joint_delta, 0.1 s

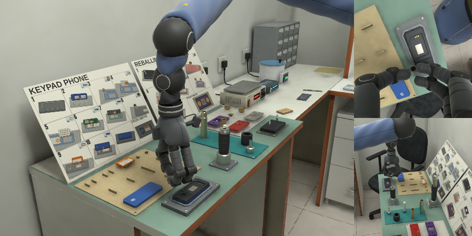R joints 110 24 -115 120 -66 9 39, 621 -34 53, -2 1 -100, -81 59 3, 8, tips 0 -16 158, 15 15 160, -15 13 159. Torso joints 567. Camera 268 654 508, 41 -84 -35, -90 -43 -3

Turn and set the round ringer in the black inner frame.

R489477502515502485481498t500500500i500498500m500500500
